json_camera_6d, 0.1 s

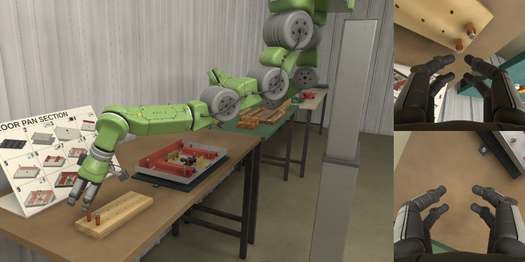R 90 -31 1550, -1 96 27, -96 6 -26, 43, tips 19 -30 147, 18 30 147, -18 29 146, -18 -29 146. L -322 197 829, -44 86 25, -1 27 -96, 15, tips 19 15 147, 18 -15 146, -18 -16 146, -18 16 146. Base. Camera 1352, 2 -96 -27
{"right": {"position": [0.090, -0.031, 1.550], "rotation": [0.269, 0.262, -0.927, -0.963, 0.059, -0.262], "gripper": 0.043, "thumb": [0.019, -0.030, 0.147], "index": [0.018, 0.030, 0.147], "middle": [-0.018, 0.029, 0.146], "ring": [-0.018, -0.029, 0.146]}, "left": {"position": [-0.322, 0.197, 0.829], "rotation": [0.899, 0.423, 0.114, -0.005, 0.272, -0.962], "gripper": 0.015, "thumb": [0.019, 0.015, 0.147], "index": [0.018, -0.015, 0.146], "middle": [-0.018, -0.016, 0.146], "ring": [-0.018, 0.016, 0.146]}, "base": [0.000, 0.000, 0.000]}

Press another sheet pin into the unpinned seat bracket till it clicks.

{"right": {"position": [0.091, -0.031, 1.551], "rotation": [0.269, 0.261, -0.927, -0.963, 0.059, -0.262], "gripper": 0.043, "thumb": [0.019, -0.029, 0.147], "index": [0.018, 0.030, 0.147], "middle": [-0.018, 0.029, 0.146], "ring": [-0.018, -0.028, 0.146]}, "left": {"position": [-0.322, 0.197, 0.830], "rotation": [0.898, 0.424, 0.115, -0.003, 0.267, -0.964], "gripper": 0.015, "thumb": [0.019, 0.015, 0.147], "index": [0.018, -0.015, 0.146], "middle": [-0.018, -0.015, 0.146], "ring": [-0.018, 0.015, 0.146]}, "base": [0.000, 0.000, 0.000]}
